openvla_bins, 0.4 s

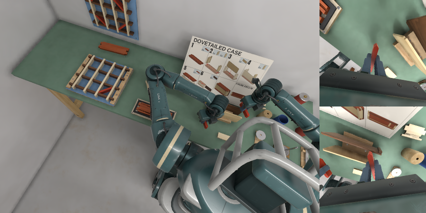R 434 11 871, -6 41 91, 97 -19 15, 11. L 234 75 892, -6 41 91, 97 -19 15, 11. Base. Camera 1783, 6 -41 -91

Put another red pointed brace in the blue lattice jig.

128 128 128 128 128 128 1 128 128 128 128 128 128 0 126 153 130
